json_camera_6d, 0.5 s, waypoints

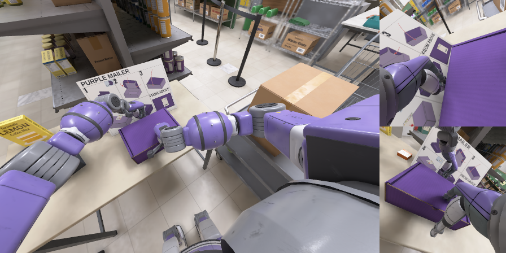R -126 65 594, -6 51 86, -49 -76 42, 91, tips 16 -5 125, 21 101 126, 4 102 126, -12 100 121. L -263 -48 703, 0 59 81, -38 75 -55, 0, tips 12 -44 122, 23 -49 125, 4 -52 126, -13 -51 121. Base. Camera 1410, 0 -59 -81
{"right": {"position": [-0.126, 0.065, 0.594], "rotation": [-0.867, 0.398, -0.301, -0.495, -0.760, 0.421], "gripper": 0.091, "thumb": [0.016, -0.005, 0.125], "index": [0.021, 0.101, 0.126], "middle": [0.004, 0.102, 0.126], "ring": [-0.012, 0.100, 0.121]}, "left": {"position": [-0.263, -0.048, 0.703], "rotation": [0.926, 0.303, -0.224, -0.377, 0.747, -0.548], "gripper": 0.000, "thumb": [0.012, -0.044, 0.122], "index": [0.023, -0.049, 0.125], "middle": [0.004, -0.052, 0.126], "ring": [-0.013, -0.051, 0.121]}, "base": [0.000, 0.000, 0.000]}

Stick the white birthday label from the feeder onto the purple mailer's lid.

{"right": {"position": [-0.102, 0.017, 0.560], "rotation": [-0.880, 0.377, -0.289, -0.471, -0.771, 0.429], "gripper": 0.095, "thumb": [0.015, -0.010, 0.124], "index": [0.021, 0.103, 0.125], "middle": [0.004, 0.104, 0.126], "ring": [-0.012, 0.105, 0.121]}, "left": {"position": [-0.272, -0.082, 0.651], "rotation": [0.939, 0.277, -0.204, -0.344, 0.769, -0.538], "gripper": 0.012, "thumb": [0.013, -0.029, 0.124], "index": [0.024, -0.063, 0.127], "middle": [0.004, -0.062, 0.127], "ring": [-0.013, -0.060, 0.121]}, "base": [0.000, 0.000, 0.000]}
